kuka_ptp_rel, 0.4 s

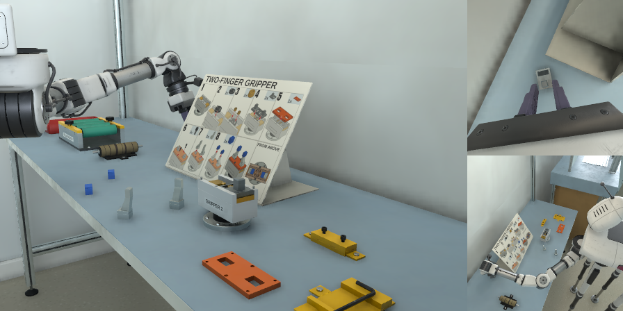R joints -67 85 71 62 -95 -92 54, 807 333 886, 24 -29 -93, -76 -64 0, 29. Torso joints 553. Base. Camera 108 -887 1141, 56 80 -24, 82 -57 0

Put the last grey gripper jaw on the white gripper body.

PTP_REL {A1 0.85, A2 -1.43, A3 0.76, A4 -1.42, A5 0.79, A6 1.44, A7 1.54}
